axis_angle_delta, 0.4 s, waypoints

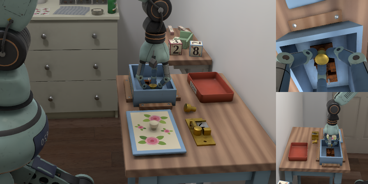R 377 67 46, 0 0 -100, -83 56 0, 20, tips 0 -18 146, 16 8 146, -16 9 145. Base. Camera 346 -911 541, -1 88 -47, 100 3 2

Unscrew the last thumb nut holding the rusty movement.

position: 0.0 0.1 0.0; rotation: 0.00 0.00 1.00 15.9; gripper: 2.9; thumb: 0.0 -0.4 0.0; index: 0.3 0.2 0.0; middle: -0.4 0.2 0.0
base: 0.0 0.0 0.0
